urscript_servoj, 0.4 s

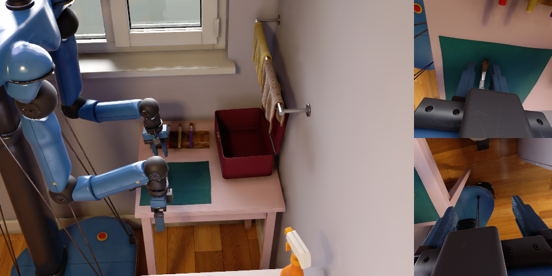R joints 4 -4 119 0 -115 -4, 394 -239 121, 0 0 -100, 0 -100 0, 94. L joints -19 -9 117 -2 -100 107, 387 116 80, 14 -1 -99, 99 -4 14, 27. Torso joints 672. Base. Camera 495 -1392 1468, 4 75 -66, 100 -5 0
servoj([0.0751, -0.0713, 2.0856, -0.0007, -2.0099, -0.0763]) # right
rq_move(0) # right
servoj([-0.3378, -0.1605, 2.0339, -0.0329, -1.7389, 1.8634]) # left
rq_move(181) # left
set_torso([0.672])
set_base([0.000, 0.000, 0.0000])

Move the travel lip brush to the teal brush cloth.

servoj([0.0743, -0.0712, 2.0856, -0.0016, -2.0098, -0.0758]) # right
servoj([-0.0171, -0.2592, 2.1178, 0.0049, -1.7184, 1.5422]) # left
rq_move(173) # left
